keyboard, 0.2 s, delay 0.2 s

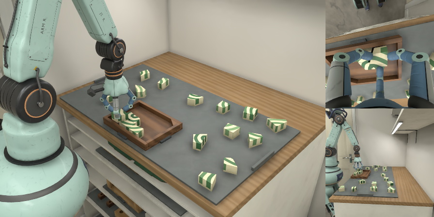R -176 645 1028, 1 100 0, -4 0 100, 36, tips 0 -26 134, 23 14 133, -22 13 133. Base. Camera 1592, -1 52 85, 100 3 0

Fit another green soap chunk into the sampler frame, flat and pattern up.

> f4 x15
